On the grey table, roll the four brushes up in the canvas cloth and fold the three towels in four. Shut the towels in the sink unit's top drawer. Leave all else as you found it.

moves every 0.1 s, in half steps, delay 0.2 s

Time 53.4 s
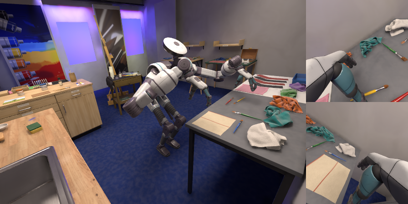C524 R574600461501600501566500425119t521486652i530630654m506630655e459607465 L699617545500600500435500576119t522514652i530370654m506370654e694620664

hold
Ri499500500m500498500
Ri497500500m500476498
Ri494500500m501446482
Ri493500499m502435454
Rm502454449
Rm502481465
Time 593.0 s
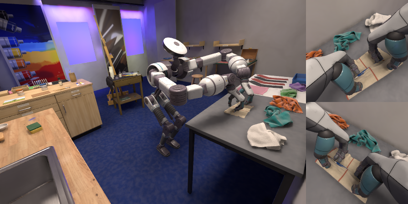C524 R659641505492596528570526434030t521532653i530582655m506583655e538587460 L684641523474595514452474584028t522466653i530417654m506417654e700557649

R496500502490500493500t500502500i500499500m500499500 L498500504490502493500t501492498i500505499m500503499
R496500504490502493500t501506499i500496499m500498499 L496500502490500493500t500503501i500499501m500499501
R496500504492502493500t500500501i500501500m500501500 L496502504492500495500i500497501
R496500504492502493500m500501500 L496500502492502495500t499507502m500498501
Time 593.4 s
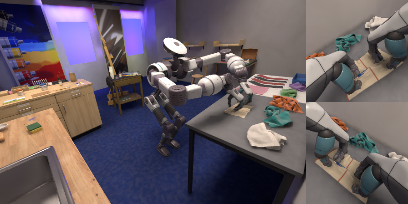C524 R658641505497598521571517431025t522535653i530580654m506581654e536587460 L684641523479597508451483586017t522459652i530422654m506420654e700557653

R496502504492500493500 L498500502492502493500
R496502506490500493500t500499500 L498500504490500493500
R498502504490502493500 L496500504490500493500e499502518
R498500504490502493500 L496500504492502493500
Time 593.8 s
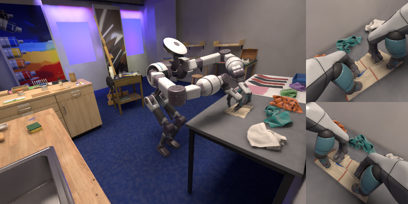C524 R658641505501599516571510430027t521534654i530582654m506582654e535588459 L683641523483598503451489587027t521466653i530419655m505418655e700558655

R498502504492502493500 L498500502492502493500
R498504504492500493500e496496498 L498504502492500495500
R498506502492500495500 L498506502492500495500
R498510500 L500512500
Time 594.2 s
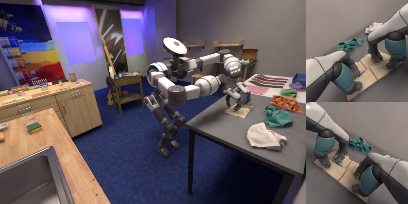C524 R657642506506599509570502429027t521534653i530582654m506582654e535588459 L683641524487599497452496588027t521466653i530418655m505418655e700559659

R500518502 L500516500
R500518500 L500516498
R500512500 L500512500
R500504500
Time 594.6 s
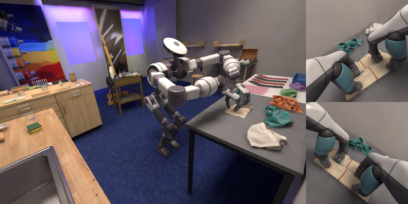C524 R657644506508599506571499429027t521534653i530582654m506582654e535588459 L683643524489599495452499588027t521466653i530418655m505418655e700561660

R500502500
L500500500
hold
Rt500503500i500499500m500499500 Lt500497500i500502500m500502500
Rt500506500i500496500m500496500 Lt500493500i500505500m500505500
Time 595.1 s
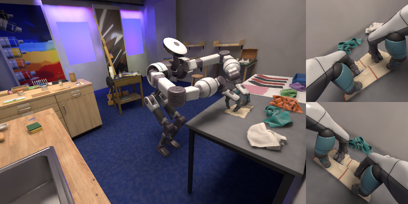C524 R657645506508599507571499429027t521534653i530582654m506582654e535589459 L683644524489599495452499588027t521466653i530418655m505418655e700562660

R502500498 Li500505500m500505500
Rt500505500i500496500m500495500 Lt500494500i500505500m500506500
Rt500505500i500496500m500495500 L500502500t500495500i500505500m501500500
R502500498t500505500i500496500m499500500 Lt500495500i500505500m500499500
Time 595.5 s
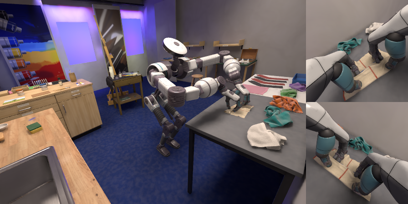C524 R657645506508599506571499429020t521539653i530579654m506579654e535589459 L683644523489599495452499588017t521460654i530423655m505422655e700562660

Rt500505500i500496500m500502500 Lt500495500i500506500m500498500
Rt500505500i500496500 Lt500495500i500506500
Rt500505500i500495500 Lt500495500i500506500
Rt500505500i500495500 Lt500495500i500506500
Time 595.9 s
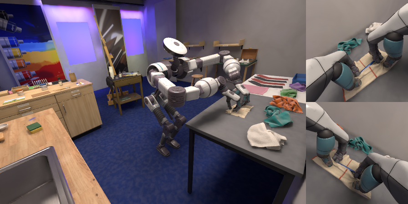C524 R658645505508599507571499429010t522545654i530573654m506577654e535589459 L683644524489599495452499588007t521454654i530430655m506423655e700562660

R500502500t500505500i500495500 Lt500495500i500507499
Rt500505500i500494500 Lt500495498i500505498m500502499
Rt500506499i500494499 Lt501488496i499509497m500504499
Ri500492499 Lt502482493i499513495m500506498
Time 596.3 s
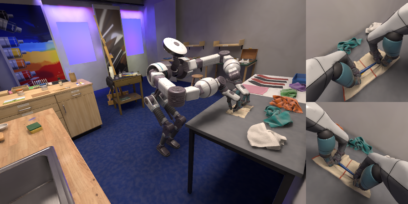C524 R658645505508599507571499429003t522550654i530569655m506578654e535590459 L683644524489599495452499588003t521451655i530433656m506422655e700562660

Rt500506498i500494498m500498500 Lt502480493i499515494m500505498
Rt501513495i499490496m500496499
Rt502520493i499487494m500494498
Rt502522492i499487494m500495498
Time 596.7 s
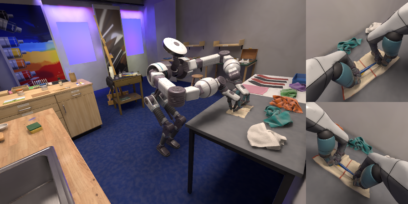C524 R658645505508599507571499429002t521550654i530566656m506577654e535590459 L683644523489599495452499588000t520449653i531433656m506428653e700562660

Ri500488495
Ri500488495
Ri499488495
hold
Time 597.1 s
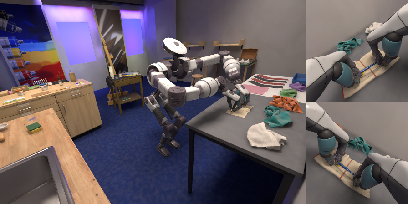C524 R658645505508599507571499429000t520550654i530564655m506571652e535590459 L683644523489599495452499588000t519447653i531433656m506429652e700562660

Ri499489495
R498498498
R500496498t505521493 L502498500
R500494498 L502494498
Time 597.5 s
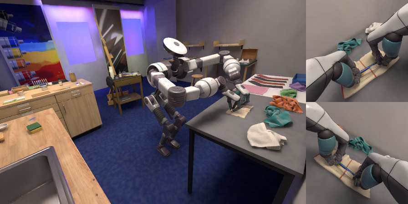C524 R658645505508599507571499429000t519551654i530563655m506571652e535590459 L683644523489599495452499588000t519447653i531433656m506429652e700562660

R500492496 L502492498
R500488494m500499500 L502490498e498488498
R502486494 L504488496
R502488494502500500500 L506488494
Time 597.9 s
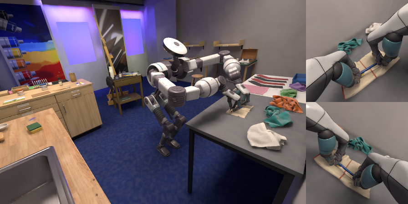C524 R658644505508599507571499429000t519551654i531563655m506571652e535589459 L683643523489599495452499588000t519447653i531433656m506429652e700561659

R505492492504500502500 L507490492502500500500
R505496490 L507494492504500502500
R505498492504500504500 L507496492504500502500
R505498492506500504500 L506498494504500502500
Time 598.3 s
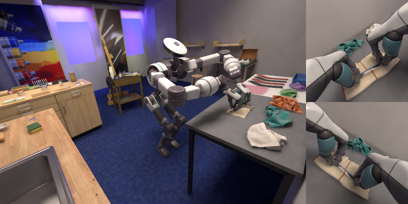C524 R659642504507599508571500429000t519551654i531563655m506570652e535588459 L684641522489599495452499588000t519447653i531433656m506429652e700560658

R505496492 L506498494504500502500
R503498492504500502500 L506498494504500502500
R502498494504500502500e500492500 L506500494504500502500
R502500494 L504500496
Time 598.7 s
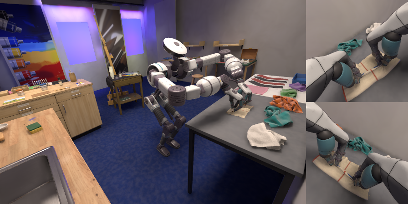C524 R660642503505599511571504429000t519551654i531563655m506570652e535588459 L684641521487599498452495588000t519447653i531433656m506429652e700559656

R502498496502500502500 L504500498502500502500
hold
R500500498
hold
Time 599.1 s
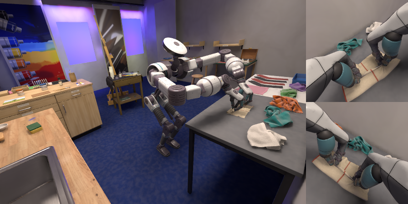C524 R660642502504599513570507429000t519551654i531563655m506570652e536587459 L685641520485599500452493588000t519447653i531433656m506429652e700558654

hold
R500500496 L502500498
R502500494 L504500496
R505500492 L506500494
R507500490 L509500493502500500500
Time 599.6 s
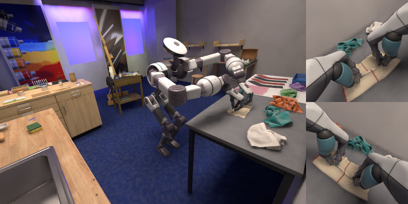C524 R660642502503599514570507429000t519551654i531563655m506570652e536587459 L685641520485599500452493588000t519447653i531433656m506429652e700558654

R507500488 L511500489
R509500487502500502500 L511500487
R509500485 L511500485
R511498483 L513500485502500502500
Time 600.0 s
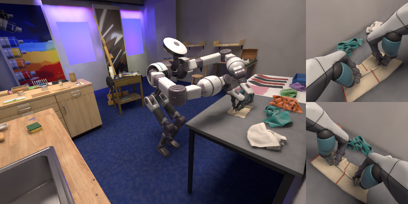C524 R662642500503599514570507429000t519551654i531563655m506570652e536587460 L687641518485599501452492587000t519447653i531433656m506429652e700558652

R509498483 L513500485
R509500483502502500500 L513498485
R509500485502500502500 L511498487502500500500e499492484
R509500485502500502500 L511498487e499492484
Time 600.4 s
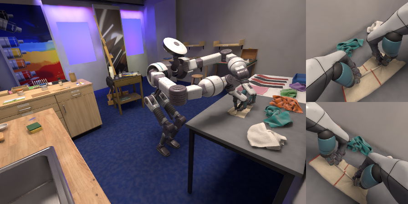C524 R664642497502599515570509429000t519551654i531563655m506570652e537588460 L689641515484599502452490587000t519447653i531433656m506429652e700558648

R507500486504500502500 L509500489504500502500e499492484
R505502490506500502500 L507502492504500504500
R505502492506500504500 L506502494506500504500
R505502492504500504500 L506502494506500502500
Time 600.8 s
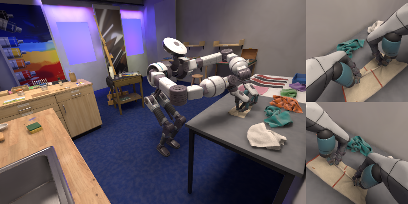C524 R666642495501598517570512430000t519551654i531563655m506570652e538588460 L691641512482598504453488587000t519447653i531433656m506429652e700556645

R502502494504500504500 L504502494504500502500
R500504496 L504504496504500502500
R500502496502500502500
L502502500502500502500
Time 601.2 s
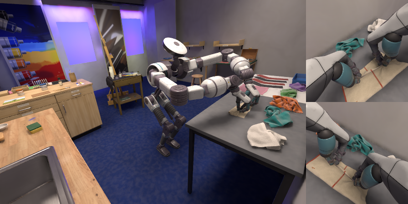C524 R666643494498598521570517430000t519551654i531563655m506570652e539588461 L692641511480598507453484587000t519447653i531433656m506429652e700556642

R500500498
hold
hold
hold
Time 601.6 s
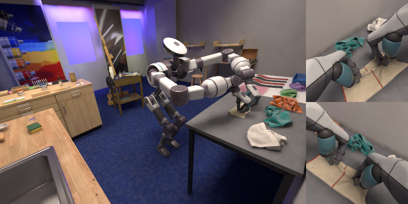C524 R666643493497598521570517430000t519551654i531563655m506570652e539588461 L692642511479597508453482587000t519447653i531433656m506429652e700557642

R498502500502500502500 L500504502502500500500
R498506502504500502500e502496500 L500508504504500502500
R498510502504500502500 L500510504504500502500
R498510500504500502500 L500508502504500502500
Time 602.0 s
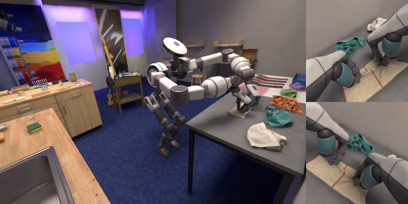C524 R666643494496597522569518430000t519551654i531563655m506570652e540588461 L691642512479597509453481586000t519447653i531433656m506429652e700557641

R498506500 L500504502
L500502500
hold
hold
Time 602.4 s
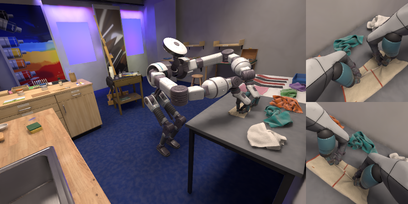C524 R666645494495597524569521431000t519551654i531563655m506570652e540589461 L691644512477597511454479586000t519447653i531433656m506429652e700557641

Ri499490496 Li498515494
Rt504516495i499496499m500501501 Lt503488496i498511496m500500501
Rt503503498i499502499m500503501 Lt503500499i498502498m500498502
Rt502492500i499511501m500504502 Lt502510500i499492500m500496502
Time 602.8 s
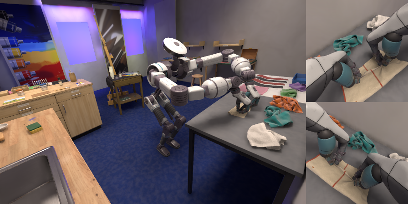C524 R666645494495597524569521431000t519551654i531563655m506570652e540589461 L691644512477597511454479586000t519447653i531433656m506429652e700557640

Rt503488500i499513500m500504501 Lt503512500i499491499
Rt502488500i500508499 Lt502511501i500493499
Rt501494500i500502499 Lt500505500i500498499
Rt500499500i500498499 Lt500501500
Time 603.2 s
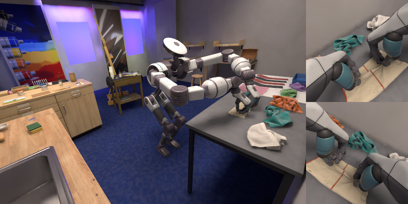C524 R666645494495597524569521431011t521544653i530576656m506575654e540589461 L691644512477597511453479586011t521457653i530425655m506426654e700557641

hold
hold
hold
hold
R500498500 L500496500
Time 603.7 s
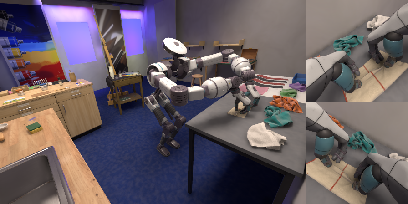C524 R666645494495597524569521431014t522541653i530575655m506575654e540589461 L691644512477597511454479586014t522459653i530424654m506425654e700557641

R500494500 L500492502498500500500
R500486500498500498500 L500488502
R498482502496500498500 L500484502496500498500
R498480500494500498500 L500480500496500496500
R500482500494500496500 L500480500494500496500
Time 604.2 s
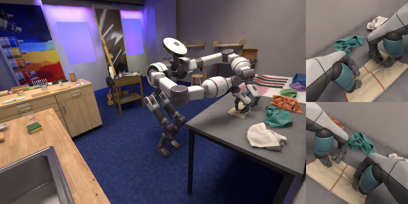C524 R666643494496597523569519431014t522541653i530575655m506575654e539588460 L691641512478597510453481586014t522459653i530424654m506425654e700557642

R502484498492500493500 L500486498492500495500e497488510
R502488498492500495500 L502490498492500493500e499494512
R502490496492500495500 L502490498492500493500e499498510
R504492496492500493500 L504492498492500495500e499498512
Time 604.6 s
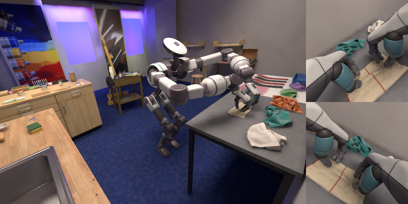C524 R666639494499598519570514430014t522541653i530575655m506575654e539587460 L691639512481598506453486587014t522459653i530425654m506425654e700556644

R504498494492500493500 L502494496492500495500e499500508
R507494492492500493500 L502492494492500493500
R505496492492500495500 L502498496492500493500
R504498494494500496500 L504500496494500496500
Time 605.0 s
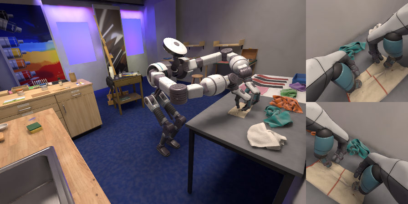C524 R667638492504599513570506429014t521541653i530575655m506575654e538585460 L692636511486599500452493588014t522459653i530425654m506425654e700555646

R504498494 L504500496496500498500
R502500494498500498500
L500500498498500500500
R500500500 L500500500
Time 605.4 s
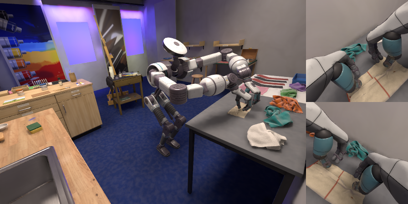C524 R668637491506599510570503429014t521541653i530575655m506575654e538586460 L693636510488599497452497588014t522459653i530425654m506425654e700556647

hold
hold
R494500504498498500500 L497500508500502498500
R485498507498492500500 L495498518500504496500
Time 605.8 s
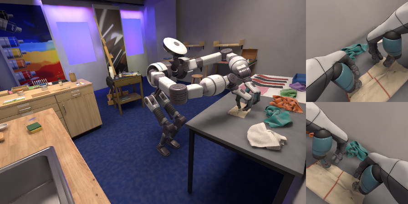C524 R668637491506599509570502429014t521541653i530575655m506575654e538586460 L693636510488599496452498588014t522459653i530425654m506425654e700556647

R475496514496486502500e478488492 L494496532500508496500
R464494519496482502500e473486492 L491496543500512496500
R456492527494478502500e463488489 L488496557500516494500e499524562
R450492530494474504500e457490489 L487494565501518492500e497532574
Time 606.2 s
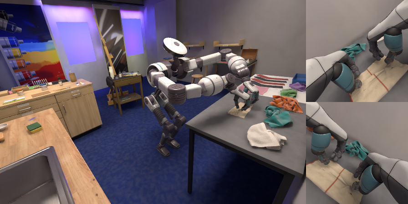C524 R664637493505600507576501435014t521541653i530575655m506575654e534584459 L692636516490599497457499590014t522459653i530425654m506425654e700557654

R446494532494470504500e455490489 L487496569501520492500e494526576
R446492532494470504500 L487496567501520492500
R452494529494474504500 L488496561500516494500
R460494523496480504500 L488496551500514494500
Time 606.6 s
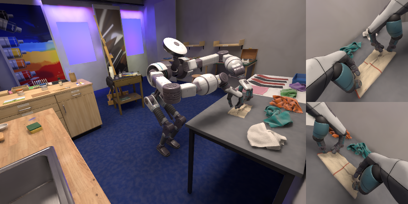C524 R653635500502600503588500452014t521541653i530575655m506575654e524582456 L690635530497600497470501595014t522459653i530425654m506425654e698562669

R471496516498484502500 L493498538500510496500
R481498511498490502500 L496500524502508498500
R490500505500494502500 L497500510
hold
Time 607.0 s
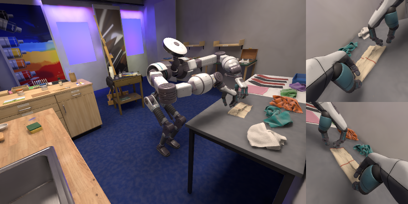C524 R646634503501600500593499463014t521541653i530575655m506575654e519581456 L688634538500600497478502597014t522459653i530425654m506425654e696565678

hold
hold
Li500500501
Lt518494500i501486503m500493503
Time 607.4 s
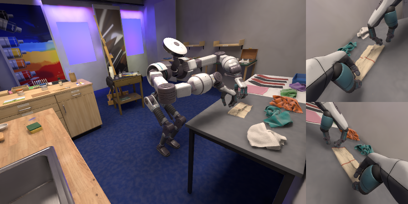C524 R645634504500600500593500464014t521541653i530575655m506575654e519581456 L688634538500600498478502598014t522459653i530424654m506425654e696565678

Lt546474490i503448498m499473507
Lt558453472i505422482m499423498
Lt542439454i506422465m501406477
Lt504437447i505453469m502423464
L500500502t492460465i502480482
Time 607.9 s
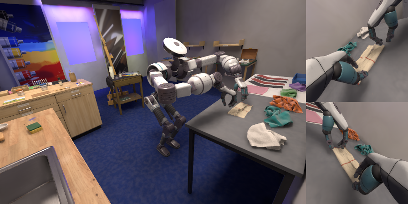C524 R645634504500600500593500464014t521541653i530575655m506575654e519581456 L688634539500600498478502598035t569435643i533372653m505388662e696565678

Lt486480484i501493492m500486487
Lt492494497
Ri500501500 Lt495498501
Rt518507500i501517502m500507503 Lm500499498
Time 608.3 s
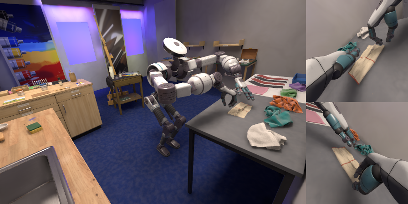C524 R645634504500600500593500464014t521541653i530575655m506575654e519581456 L688634539500600498478502598036t578374592i537324621m506311627e696565679

Rt547526490i503551498m499536508 Lt499500500m500498497
Rt559547472i505577483m499572500 Lt499499499m500500499
Rt541561454i506573469m500594474 Lm500501501
Rt503562448i504544473m501567471
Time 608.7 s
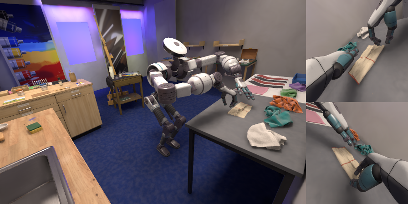C524 R645634504500600500593500464023t545549653i531598657m506589659e519581456 L688634539500600498478502598036t573372592i537323619m506309624e696565679

Rt489540465i502519485
Rt488519484i501510489m501512489 Lt501500500
Rt493507495i501506493m500508491
Rt496502500 L500502500t501501500
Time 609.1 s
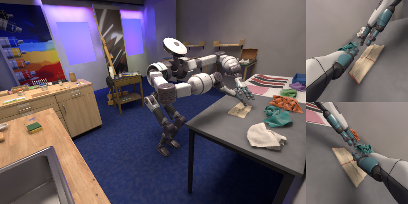C524 R645634504500600500593500464034t580622595i537671626m506681635e519581456 L688634539500600498478502598035t573372592i537323619m506310625e696565679

R498506506498500498500t499500501 L496506502496500500500t499500500
R495512514498500494500m500501499 L489512507494500500500t497499500
R492522524497498490500e490516499 L481522513490502497500
R490530529495498488500e490524499 L473532514486502497500t499499500
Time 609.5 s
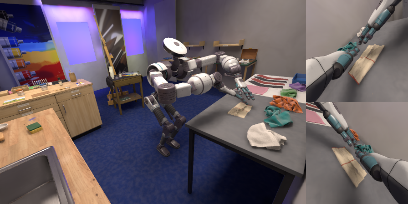C524 R645635504501600500593499464035t574627592i537677619m506689626e518583455 L687635539500600497478503597037t576374591i537323619m506310625e696566680

R489542535493496483500e490540501 L469542518480504497500
R489548537491496479500e484554501 L469550518478504494500t500500501
R492552533492498477500e482560503 L473552514476502494500t498500500
R494552526494498475500e479566507 L477552508476502496500t498499500
